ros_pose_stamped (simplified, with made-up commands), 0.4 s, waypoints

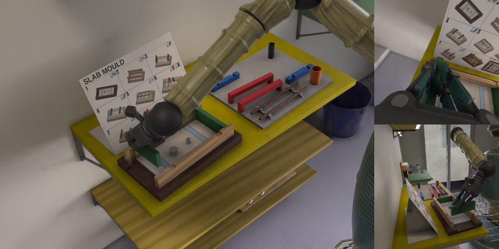R 753 299 142, 66 -9 -75, -14 -99 0, 14. Base. Camera -64 958 1141, 50 -54 -68, -77 -63 -7
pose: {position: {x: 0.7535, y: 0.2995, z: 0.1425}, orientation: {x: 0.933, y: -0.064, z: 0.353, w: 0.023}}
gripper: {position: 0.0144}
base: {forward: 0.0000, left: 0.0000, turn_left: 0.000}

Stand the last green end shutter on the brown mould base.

pose: {position: {x: 0.7528, y: 0.2980, z: 0.1220}, orientation: {x: 0.933, y: -0.064, z: 0.353, w: 0.023}}
gripper: {position: 0.0000}
base: {forward: -0.0001, left: 0.0000, turn_left: 0.000}
